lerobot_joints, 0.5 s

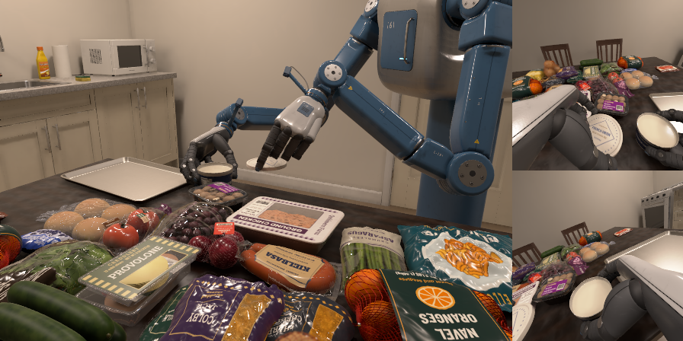R joints 28 13 -33 82 55 -43 33, 805 82 806, -7 81 -59, 100 10 1, 90, tips 22 10 177, 33 123 178, 8 121 178, -14 61 79, -31 59 72. L joints 12 18 -24 126 -13 -98 88, 679 200 883, 41 -27 -87, -56 -83 -1, 74, tips 21 -1 177, 22 -129 178, 9 -62 103, -14 -57 92, -30 -56 83. Torso joints 386. Camera 1001 1211 1195, -26 -91 -31, -96 28 0
{"right_j1.pos": 28.4, "right_j2.pos": 13.1, "right_j3.pos": -32.7, "right_j4.pos": 82.1, "right_j5.pos": 55.1, "right_j6.pos": -43.4, "right_j7.pos": 32.6, "right_grip.pos": 66, "right_thumb_x.pos": 21.5, "right_thumb_y.pos": 10.4, "right_thumb_z.pos": 176.6, "right_index_x.pos": 33.3, "right_index_y.pos": 122.6, "right_index_z.pos": 178.1, "right_middle_x.pos": 8.4, "right_middle_y.pos": 120.5, "right_middle_z.pos": 178.1, "right_ring_x.pos": -14.4, "right_ring_y.pos": 60.9, "right_ring_z.pos": 79.1, "right_little_x.pos": -31.2, "right_little_y.pos": 59.5, "right_little_z.pos": 71.8, "left_j1.pos": 11.8, "left_j2.pos": 17.9, "left_j3.pos": -24.0, "left_j4.pos": 126.4, "left_j5.pos": -13.5, "left_j6.pos": -97.9, "left_j7.pos": 87.7, "left_grip.pos": 54, "left_thumb_x.pos": 21.3, "left_thumb_y.pos": -0.5, "left_thumb_z.pos": 176.9, "left_index_x.pos": 21.5, "left_index_y.pos": -129.0, "left_index_z.pos": 178.3, "left_middle_x.pos": 8.7, "left_middle_y.pos": -62.0, "left_middle_z.pos": 102.7, "left_ring_x.pos": -13.7, "left_ring_y.pos": -57.0, "left_ring_z.pos": 91.6, "left_little_x.pos": -30.3, "left_little_y.pos": -55.7, "left_little_z.pos": 82.8, "t1.pos": 386.2}

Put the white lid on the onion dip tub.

{"right_j1.pos": 28.5, "right_j2.pos": 13.1, "right_j3.pos": -32.7, "right_j4.pos": 82.1, "right_j5.pos": 55.1, "right_j6.pos": -43.6, "right_j7.pos": 32.8, "right_grip.pos": 55, "right_thumb_x.pos": 24.1, "right_thumb_y.pos": 33.5, "right_thumb_z.pos": 175.5, "right_index_x.pos": 32.6, "right_index_y.pos": 111.1, "right_index_z.pos": 178.0, "right_middle_x.pos": 8.1, "right_middle_y.pos": 108.8, "right_middle_z.pos": 176.7, "right_ring_x.pos": -14.8, "right_ring_y.pos": 61.4, "right_ring_z.pos": 78.8, "right_little_x.pos": -30.6, "right_little_y.pos": 59.4, "right_little_z.pos": 71.8, "left_j1.pos": 16.8, "left_j2.pos": 22.6, "left_j3.pos": -23.1, "left_j4.pos": 120.1, "left_j5.pos": 6.6, "left_j6.pos": -83.7, "left_j7.pos": 74.0, "left_grip.pos": 51, "left_thumb_x.pos": 21.9, "left_thumb_y.pos": -3.4, "left_thumb_z.pos": 176.4, "left_index_x.pos": 21.6, "left_index_y.pos": -127.0, "left_index_z.pos": 178.5, "left_middle_x.pos": 8.7, "left_middle_y.pos": -62.0, "left_middle_z.pos": 102.6, "left_ring_x.pos": -13.8, "left_ring_y.pos": -57.1, "left_ring_z.pos": 92.1, "left_little_x.pos": -30.0, "left_little_y.pos": -55.7, "left_little_z.pos": 82.8, "t1.pos": 385.7}
